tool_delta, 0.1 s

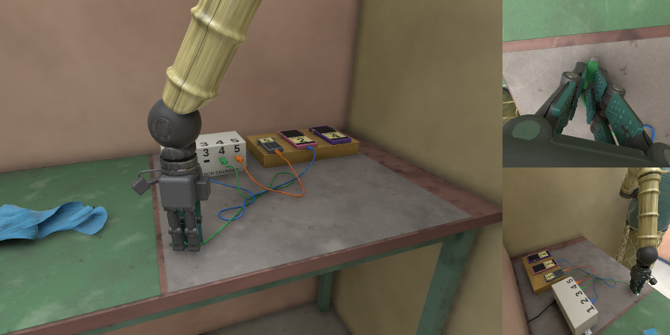R -129 376 493, -1 100 -2, 6 2 100, 12. Camera 394, -1 42 91, 100 1 0

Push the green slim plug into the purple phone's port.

R499500504498499499495
